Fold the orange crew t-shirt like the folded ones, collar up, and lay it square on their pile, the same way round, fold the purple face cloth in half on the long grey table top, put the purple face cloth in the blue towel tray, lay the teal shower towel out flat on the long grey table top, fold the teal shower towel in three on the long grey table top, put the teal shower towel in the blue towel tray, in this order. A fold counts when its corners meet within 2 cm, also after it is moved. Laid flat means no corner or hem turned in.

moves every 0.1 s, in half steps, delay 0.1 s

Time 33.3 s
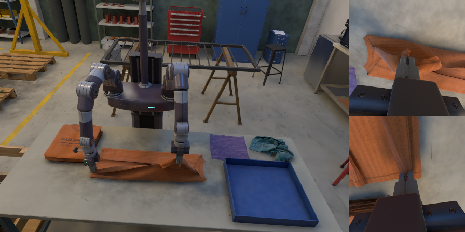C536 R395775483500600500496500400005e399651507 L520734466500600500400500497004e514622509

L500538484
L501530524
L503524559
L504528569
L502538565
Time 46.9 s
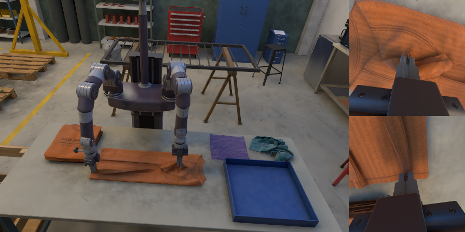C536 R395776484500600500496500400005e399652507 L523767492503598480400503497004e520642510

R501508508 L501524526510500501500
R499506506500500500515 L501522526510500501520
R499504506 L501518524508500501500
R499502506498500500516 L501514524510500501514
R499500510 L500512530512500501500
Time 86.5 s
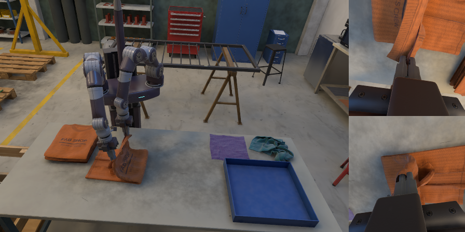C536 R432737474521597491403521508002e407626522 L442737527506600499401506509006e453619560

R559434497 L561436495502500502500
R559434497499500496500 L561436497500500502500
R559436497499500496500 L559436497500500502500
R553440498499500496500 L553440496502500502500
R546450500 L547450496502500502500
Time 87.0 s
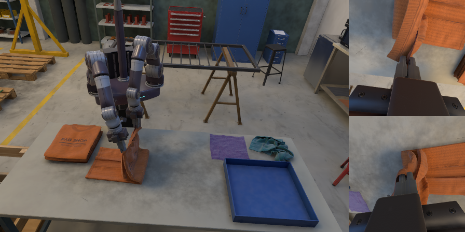C536 R447721472523597490403524508002e411620526 L457721526503600500400503509006e463609566

R532464500500500496500 L532464498
R518478500 L518478498
R508488501 L508490501
hold
L500498502
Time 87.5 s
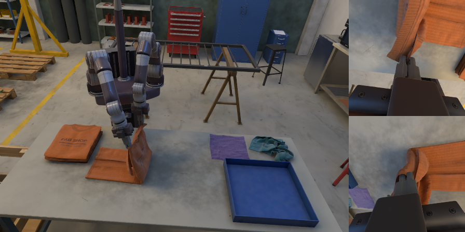C536 R453715472525596490404526508002e413617528 L463715526502600500400502509006e469605570

hold
hold
hold
hold
hold
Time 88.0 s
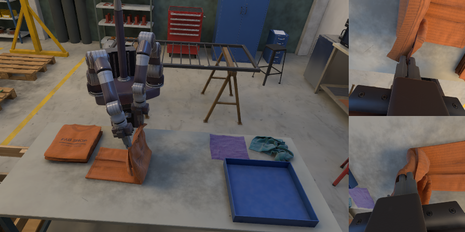C536 R453715472525596490404526508002e414618528 L463715525502600500400502509006e469605570

hold
hold
R500498502
hold
hold
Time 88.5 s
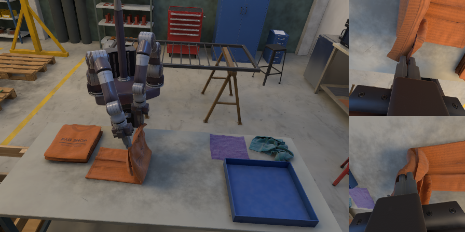C536 R453715472525596490404526508002e414618528 L463715525502600500400502509006e469605570

hold
hold
hold
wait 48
R500490502 L500492502
R498480502498500498500 L496484503
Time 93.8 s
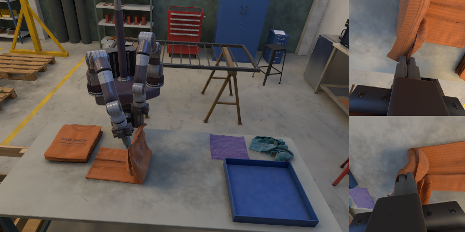C536 R453715472525596490404526508002e414618528 L463715525502600500400502509006e469605570

R494464503 L487470504
R487458504500500498500 L477466503
R471486505500500498500 L465492504
R455524505500500500500 L455524505
R449548506 L451544506500500498500
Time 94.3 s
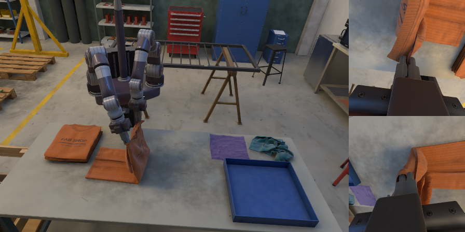C536 R448710472527596489404528508002e409614530 L457711526502600500400502509006e465604572

R449554506500500502500 L453550504
R449554506501500504500 L455550507
R449554506 L454552511500500498500
R451554508501502504500 L455554509
R451554506501502506500 L453554508498500500500
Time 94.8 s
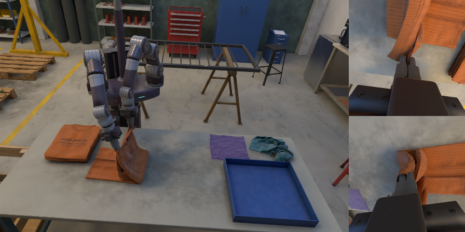C536 R436723473525596490404526508002e406619526 L446723527505600501401504509006e458611566

R451556506501500506500 L453554508498500500500
R451554506499500506500 L453556508498500498500
R453554506501500504500 L453556508
R453554506501500504500 L453556508500500498500
R453556506501500506500 L455556509
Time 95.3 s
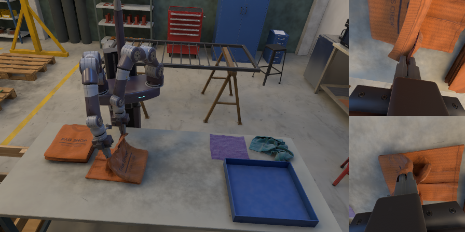C536 R421740474521598493403521508002e400629519 L431740528507600500401507509006e444625560

R453554506 L455556509498500498500
R455554507500500504500 L453556508498500498500
R455552507500502504500 L453556508498500498500
R453554506500502504500 L453556508500500498500
R453554506501500504500 L453556508500500498500
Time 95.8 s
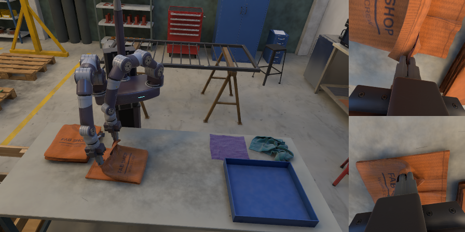C536 R408756476517598493402518509002e394639514 L418756530511599500401511509006e432640558

R453554506501500504500 L455556509498500498500
R455554507500500504500 L457554509498500498500
R459550507500500504500 L461548507
R465542506500500504500 L467540506500500498500
R475528505 L477528505
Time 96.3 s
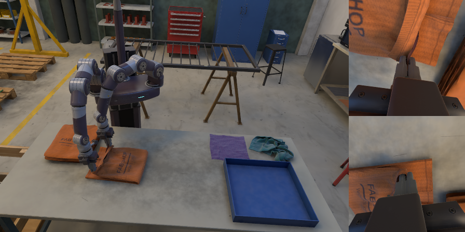C536 R396771477514599495401515509002e388651510 L406770531513599500401513509006e424656559

R485514504 L487516504
R494504503
hold
R500498502500500502500
hold
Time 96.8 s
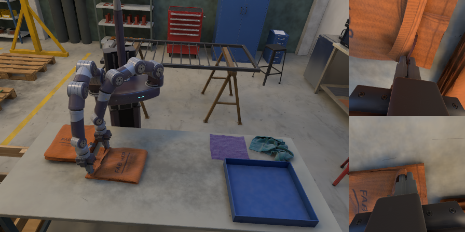C536 R393774478514599495401514509002e386653510 L404773531514599500401514509006e423659560

L500500502
hold
hold
hold
R496504501 L496504503500500502500
R490510503 L489510505500500504500
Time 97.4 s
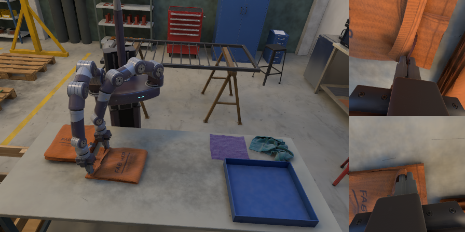C536 R393774477513599495401513508002e386654510 L403773531514599500401514509006e422659560

R488512503500502502500 L485512506500500504500
R490510503501500504514 L487510506500500504514
R491506505501500504500 L491508505499500506500
R494500503501500506513 L492504503499500506510
R485498504501500508500 L486500502501500506500
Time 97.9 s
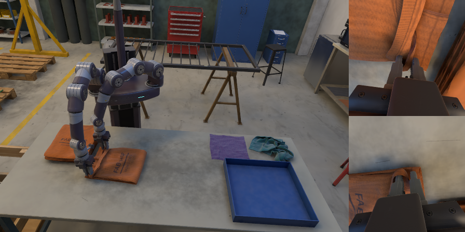C536 R390777478511599496401512509016e385656509 L400776532510599500401510509020e422662560

R477496503503500508500 L477500503501500508500
R469496504503500508500 L471500503499500510500
R465496504503500508500 L469498502499500510500
R467492504503500510500 L471494503501500508500
R471484505503502510503 L477488505501500506500
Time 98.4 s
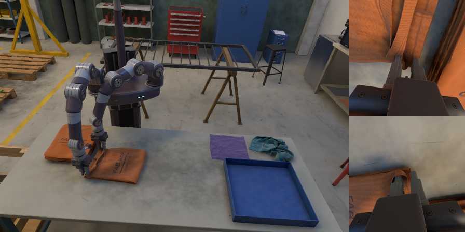C536 R382777478504600499400504509018e383655508 L393777532502600500400502509022e421663561

R481472504 L483476504
R490460503502500502505 L492462501500500502504
R501450504 L500450498
R516446502500500500504 L510444497500500500506
R526450501 L519446496
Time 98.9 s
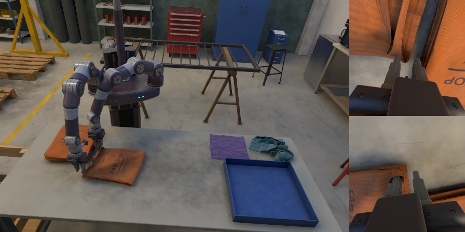C536 R379767479500600500400500509030e383645510 L390768532500600500400500509030e421654562

R530458502 L521456496
R520474502 L514476500
hold
L502498502
hold
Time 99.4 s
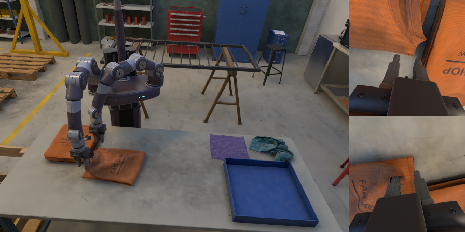C536 R384760478500600500400500509030e386641511 L393760531500600500400500509030e423648561

hold
hold
hold
hold
L500498502
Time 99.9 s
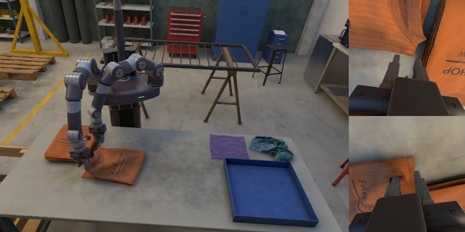C536 R384760478500600500400500509030e386641511 L393760531500600500400500509030e423648561

hold
hold
R498498502
R492500503
R483506504
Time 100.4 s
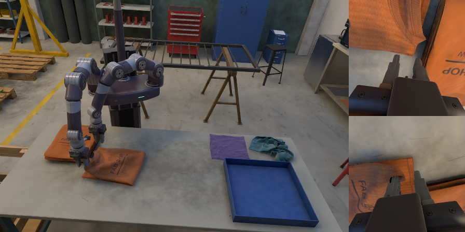C536 R383761478500600500400500509030e385641511 L393760531500600500400500509030e423648561

R475510507500502500497
R469516508500504500500
R465520510500504502497
R464522512500506502500
R466522512498506500500
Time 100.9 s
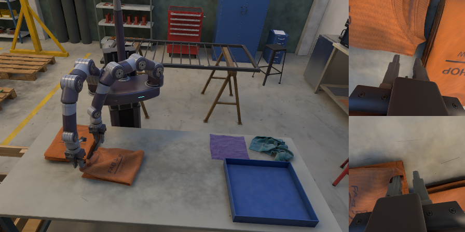C536 R374766480500600501401500513026e379645510 L393760531500600500400500509030e423648561

R464512512498504500500
R460502513
R460496513
R462490512500500502503
R471482509
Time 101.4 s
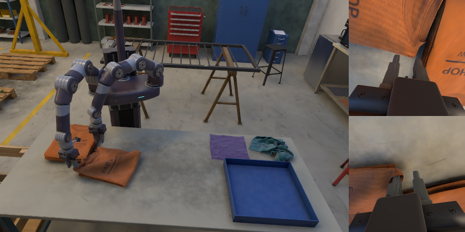C536 R365767483501600500401501514027e373646511 L393760531500600500400500509030e423648561

R481474506
R491476505
R498484504
R500492502
R500496502
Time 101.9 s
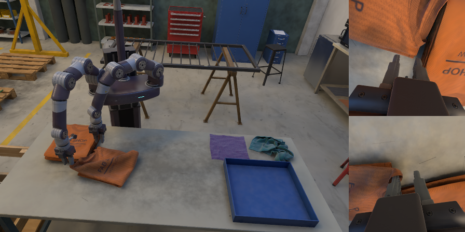C536 R361763483500600500401500514029e370642513 L393760531500600500400500509030e423648561

hold
hold
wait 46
R502498502500500500497 L502498502500506500500
L500498502500514500503
R502498502500500500492 L500500502500522500500
